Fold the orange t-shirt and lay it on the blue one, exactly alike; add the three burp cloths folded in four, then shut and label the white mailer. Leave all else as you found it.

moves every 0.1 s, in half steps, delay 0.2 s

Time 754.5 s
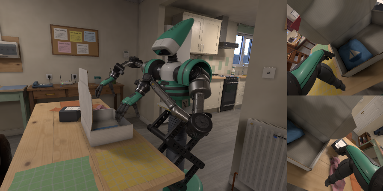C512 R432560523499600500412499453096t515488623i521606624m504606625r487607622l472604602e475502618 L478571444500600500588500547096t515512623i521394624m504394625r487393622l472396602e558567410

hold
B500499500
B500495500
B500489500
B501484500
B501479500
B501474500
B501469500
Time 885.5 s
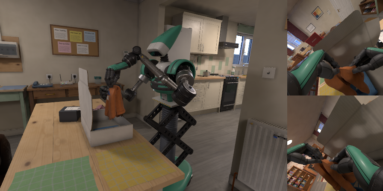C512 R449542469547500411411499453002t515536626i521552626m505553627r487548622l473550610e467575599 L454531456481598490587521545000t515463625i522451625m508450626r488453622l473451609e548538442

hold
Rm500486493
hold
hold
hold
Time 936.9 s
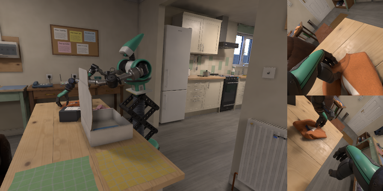C512 R352566654500600500420500439042t515518624i521575625m504575625r487575622l472577609e388545748 L329596578510599503594489533029t515475624i521431626m504431625r488431622l472429610e432542583

L502508501
L502508501
Li500499500
hold
L503508499
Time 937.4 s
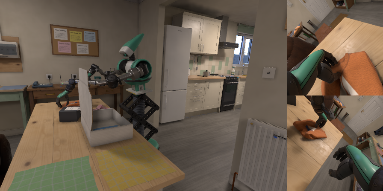C512 R352566654500600500421500439042t515518624i521575625m504575625r487575622l472577609e388545748 L329597578509600503594490533028t515475624i521432625m504432625r488431622l472429610e432543583

L503510499
Lm501499500
L503508499
Lt501500501i501498501
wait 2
Lm499499501
Lt500496499i500501500m499501500r500502500l500503500
L503508502t500493499i500505500m499504500r500505500l500505500
L505508503m500505500r500505500l500505500
L506508501i500505500m500505500r500505500l500506500
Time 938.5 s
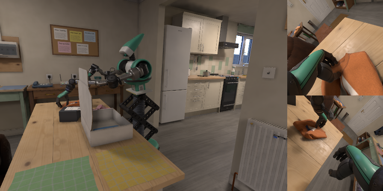C512 R352566654500600500421500439042t515518624i521575625m504575625r487575622l472577609e388545748 L329597578509600503594490533027t515474625i521432625m504431625r488432622l472430610e432543583

L507508500t500496500i500505500m500505500r500505500l500506500
L507508500i500504500m500505500r500505500l500506500
L507508500t500497500i500504500m500505500r500505500l500506500
L507508500t500496500i500504500m500505500r500505500l500506500
L506508501t500496500i500504500m500505500r500505500l500506500
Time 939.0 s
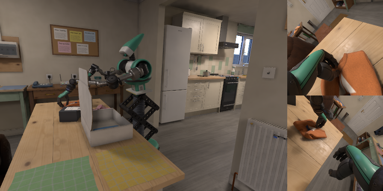C512 R352566654500600500420500439042t515518624i521575625m504575625r487575622l472577609e388545748 L330597579509600503594490533012t515467624i521440625m504439625r488440622l472439610e433544582

L506510501t500496500i500505500m500505500r500505500l500506500
L507510500t500496500i500505500m500505500r500506500l500506499
L507510500t501496500i500505500m500505500r500506500l501505499
Lt501496500i500506500m500505500r500506500
Lt501495500i500507499m500506500r500505499
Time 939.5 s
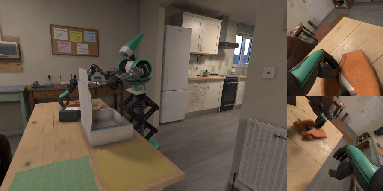C512 R352566654500600500420500439042t515518624i521575625m504575625r487575622l472577609e388545748 L331597579509600503594490533002t514463624i521445626m504446626r487447622l472449609e434545580

L504510498t501498499i500505498m500502499
Lt502484495i499510496m501506497
Lt504469487i498517493m501510495r500501500
L502508497t506459478i497521489m501513493
Lt506462479
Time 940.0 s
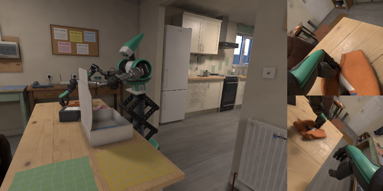C512 R352566654500600500420500439042t515518624i521575625m504575625r487575622l472577609e388545748 L331597579510599503594490533000t514462625i521451625m504449626r487453621l473451609e435545580

L502508497
Li498518491
hold
L500506500
L503496499502498501500
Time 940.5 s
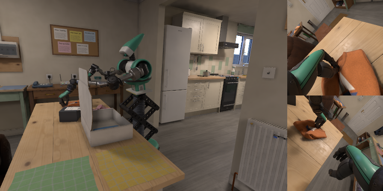C512 R352566654500600500421500439042t515518624i521575625m504575625r487575622l472577609e388545748 L332597579510599503594490533000t515459624i521453624m509448627r487453622l473451609e435545580

L503482499501498503500
L503470499498498503500
L503464502498498503500
L506462501500498504500
L508460502500498504500
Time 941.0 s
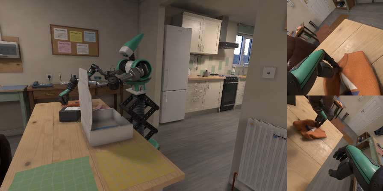C512 R352566654500600500420500439042t515518624i521575625m504575625r487575622l472577609e388545748 L332593579508600503594492534000t515459624i521453624m509448627r487453622l473451609e436545578

L510460503
L511458505498500503500
L516456508498500503500
L521454508498498503500
L524454510
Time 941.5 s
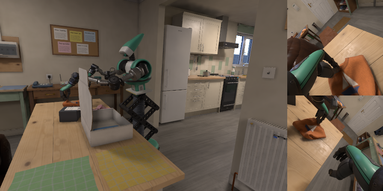C512 R352566654500600500421500439042t515518624i521575625m504575625r487575622l472577609e388545748 L334582580504600502593496535000t515459624i521453624m509448627r487453622l473451609e438545574

L527458509501498503500
L528462512500498504500
L529466513
L531470514499500502500e515498479
L533474515499498502500
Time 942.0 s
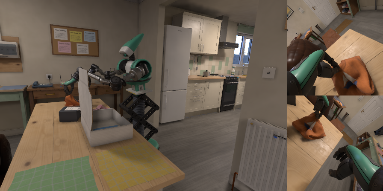C512 R352566654500600500421500439042t515518624i521575625m504575625r487575622l472577609e388545748 L341570583500600501593500537000t515459624i521453624m509448627r487453622l473451609e442545568

L536478515499498502500
L536478515499498502500
L537482516499498502500
L535484516499498502500
L535486516
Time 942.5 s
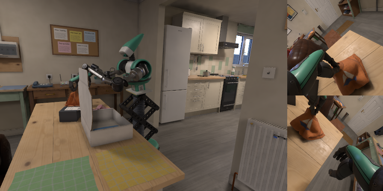C512 R352566654500600500421500439042t515518624i521575625m504575625r487575622l472577609e388545748 L350563587497600499592503539000t515459624i521453624m509448627r487453622l473451609e447546563

L533490515499498502500
L531492514
L525494513
L515496507
hold
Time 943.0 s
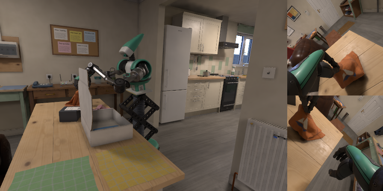C512 R352566654500600500421500439042t515518624i521575625m504575625r487575622l472577609e388545748 L359560591495600498592505540000t515459624i521453624m508448627r487453622l473451609e451548561

hold
L500500500
hold
hold
hold
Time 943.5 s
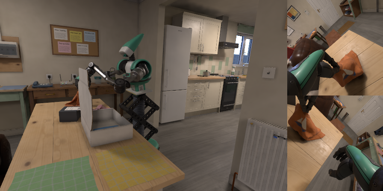C512 R352566654500600500420500439042t515518624i521575625m504575625r487575622l472577609e388545748 L360560591496600498592505540000t515459624i521453624m509448627r487453622l473451609e452548560

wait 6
L513500506
L523502512499498502500
L529502513
L533502515499498502500
L535506516e518504490
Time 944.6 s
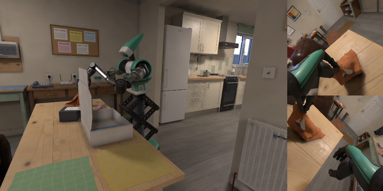C512 R352566654500600500421500439042t515518624i521575625m504575625r487575622l472577609e388545748 L364561593495600498591506541000t515459624i521453624m508448627r487453622l473451609e453549560

L535510516499498502500
L536508517
L537512520
L537514520499498502500
L538514518
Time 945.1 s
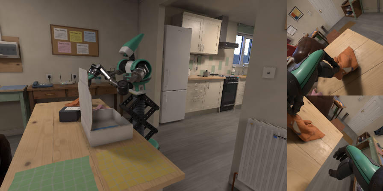C512 R352566654500600500421500439042t515518624i521575625m504575625r487575622l472577609e388545748 L373563597493600497591508542000t515459624i521453624m508448627r487453622l473451609e458551558

L538518518500498500500
L536520517500498500500
L536526517499498502500
L536530517
L535534516500498500500
